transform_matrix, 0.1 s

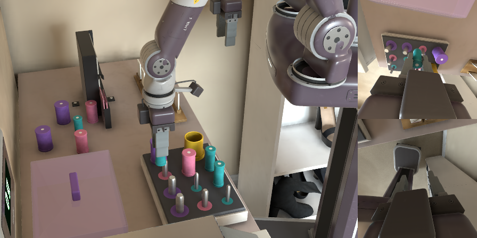R 259 -114 1021, -1 0 -100, 34 -94 0, 56. L 409 297 931, 0 -1 -100, 29 -96 0, 25. Base. Camera 311 1203 1616, 5 -83 -56, -100 -6 0
right matrix: 0.939 0.343 -0.012 0.259 0.343 -0.939 -0.002 -0.114 -0.012 -0.002 -1.000 1.021; gripper: 0.056
left matrix: 0.956 0.292 -0.001 0.409 0.292 -0.956 -0.005 0.297 -0.002 0.005 -1.000 0.931; gripper: 0.025
base: 0.000 0.000 0.000

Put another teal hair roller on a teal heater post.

right matrix: 0.939 0.343 -0.011 0.259 0.343 -0.939 -0.002 -0.114 -0.011 -0.002 -1.000 1.021
left matrix: 0.917 0.399 -0.009 0.359 0.399 -0.917 0.003 0.317 -0.007 -0.006 -1.000 0.933; gripper: 0.015
